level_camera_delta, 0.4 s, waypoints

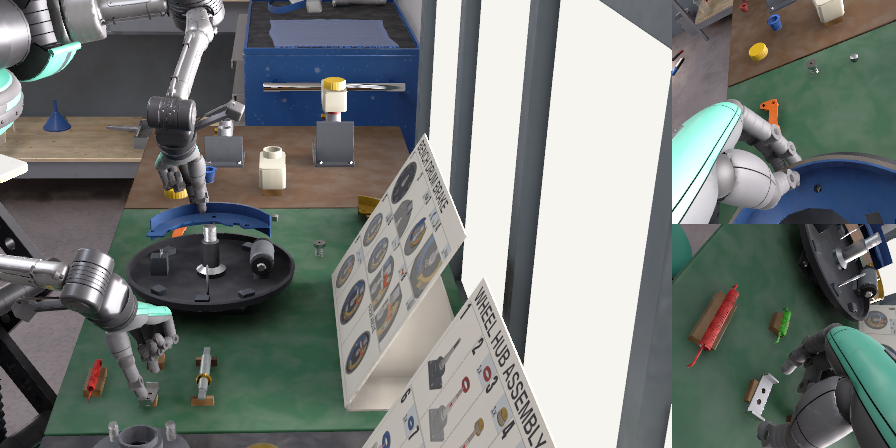R -246 758 1237, 26 96 -4, 9 2 100, 34, tips 15 13 124, 15 81 125, 6 44 74, -10 40 66, -22 39 60. L -222 675 1669, 21 98 0, 27 -5 -96, 0, tips 15 -40 124, 24 -53 125, 6 -54 125, -10 -43 56, -22 -42 51. Base. Camera 800, 1 39 92, 100 -2 0

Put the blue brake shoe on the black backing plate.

R500500500500500500501t500499500i500500500m500500500r500500500l500500500 L499518502500500500500t510453469i493525486m498522486r500501500l501500500 B500500500
